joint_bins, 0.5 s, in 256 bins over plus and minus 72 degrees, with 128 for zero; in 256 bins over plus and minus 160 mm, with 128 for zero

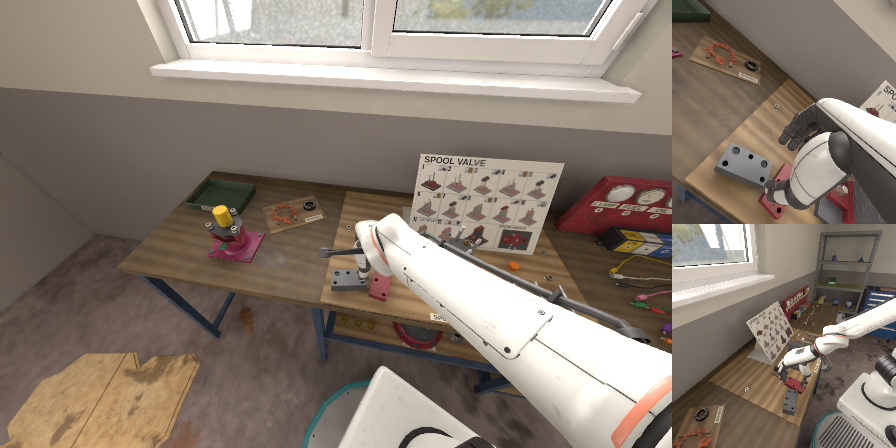R joints -55 -16 135 -37 34 35, 347 352 139, 0 1 -100, 85 52 1, 67, tips 21 23 177, 30 111 178, 6 111 178, -18 112 173, -39 114 155. Torso joints 471. Base. Camera 5 203 687, 56 40 -73, 58 -82 0

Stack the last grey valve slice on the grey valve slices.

120 140 130 113 116 148 126 128 128 128 128 128 128 128 128 128 128 128 128 128 128 128 128 128 128 128
